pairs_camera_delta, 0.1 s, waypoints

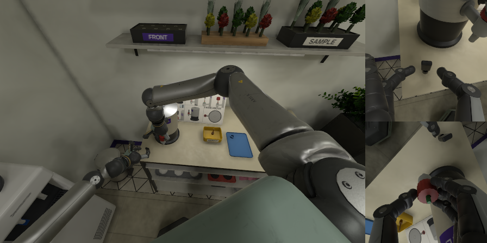R -117 88 751, 0 55 84, -75 -56 37, 36, tips 0 -24 144, 23 17 145, 0 30 148, -23 18 145. L -239 177 785, 27 -13 96, 94 24 -23, 39, tips 0 29 145, 23 -96 135, 0 -28 146, -23 -103 129. Base. Head -25 47. Camera 780, 0 -68 -73

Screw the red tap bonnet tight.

R: position x=-2 y=-1 z=+1 rotation rx=-0.1 ry=-13.3 rz=-20.5 grip=+7 thumb thumb_x=+0 thumb_y=-5 thumb_z=+0 index index_x=+0 index_y=+8 index_z=+1 middle middle_x=+0 middle_y=+5 middle_z=+0 ring ring_x=+0 ring_y=+8 ring_z=+0 | L: position x=+0 y=+0 z=+0 grip=-1 thumb thumb_x=+0 thumb_y=+0 thumb_z=+0 index index_x=+0 index_y=-4 index_z=-4 middle middle_x=+0 middle_y=+0 middle_z=+0 ring ring_x=+0 ring_y=+0 ring_z=+0 | base forward=+0 left=+0 turn_left=+0.0 | head pan=+0.2 tilt=+0.0
